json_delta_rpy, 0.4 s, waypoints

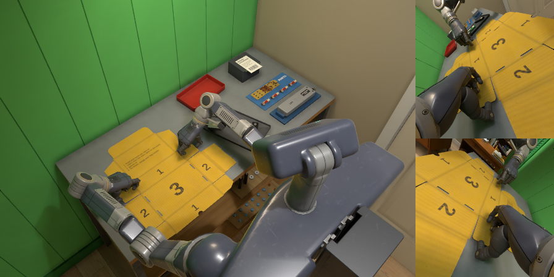R 595 -131 6, 0 7 -100, 3 100 7, 32, tips 17 13 108, 16 77 108, 6 44 74, -10 41 66, -22 39 60. L 593 178 7, 0 -7 -100, -5 100 -7, 32, tips 16 -14 108, 16 -77 107, 6 -44 74, -10 -40 66, -22 -39 60. Base. Camera -107 391 1147, 48 -42 -77, -67 -74 -1

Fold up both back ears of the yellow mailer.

{"right": {"position": {"x": -0.8, "y": 11.8, "z": 24.4}, "rotation": {"roll": 1.0, "pitch": 0.0, "yaw": -0.1}, "grip": 0.16, "thumb": {"thumb_x": -1.1, "thumb_y": 6.2, "thumb_z": -3.6}, "index": {"index_x": -0.1, "index_y": 0.0, "index_z": -0.1}, "middle": {"middle_x": -0.5, "middle_y": 0.0, "middle_z": 0.3}, "ring": {"ring_x": -0.5, "ring_y": 0.0, "ring_z": 0.1}, "little": {"little_x": 0.6, "little_y": 0.0, "little_z": 0.1}}, "left": {"position": {"x": -0.7, "y": -11.8, "z": 23.5}, "rotation": {"roll": -1.0, "pitch": -0.1, "yaw": -0.4}, "grip": 0.16, "thumb": {"thumb_x": -1.0, "thumb_y": -5.9, "thumb_z": -2.9}, "index": {"index_x": -0.1, "index_y": -0.7, "index_z": 0.0}, "middle": {"middle_x": -0.5, "middle_y": 0.0, "middle_z": 0.0}, "ring": {"ring_x": -0.4, "ring_y": -0.1, "ring_z": 0.2}, "little": {"little_x": 0.2, "little_y": 0.0, "little_z": 0.2}}, "base": {"forward": 0.0, "left": -0.2, "turn_left": 0.0}}
